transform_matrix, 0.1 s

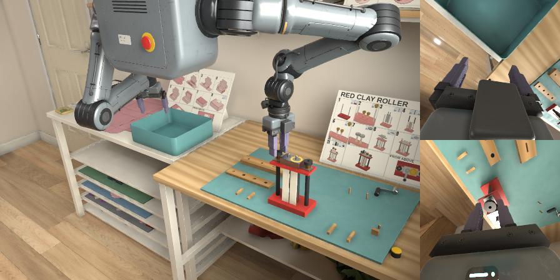R 252 -222 203, -1 0 -100, 95 -30 -1, 34. L 255 382 226, 23 12 -97, 49 -87 2, 94. Base. Camera -712 -811 783, 66 61 -43, 65 -76 -7
right matrix: 0.301 0.953 -0.007 0.252 0.954 -0.301 0.003 -0.222 0.000 -0.007 -1.000 0.203; gripper: 0.034
left matrix: 0.837 0.494 0.234 0.255 0.480 -0.869 0.116 0.382 0.261 0.015 -0.965 0.226; gripper: 0.094
base: 0.000 0.000 0.000

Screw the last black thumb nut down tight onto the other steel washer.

right matrix: -0.071 0.997 -0.008 0.251 0.997 0.071 0.000 -0.222 0.000 -0.008 -1.000 0.203; gripper: 0.000
left matrix: 0.837 0.494 0.235 0.255 0.480 -0.869 0.117 0.382 0.262 0.015 -0.965 0.226
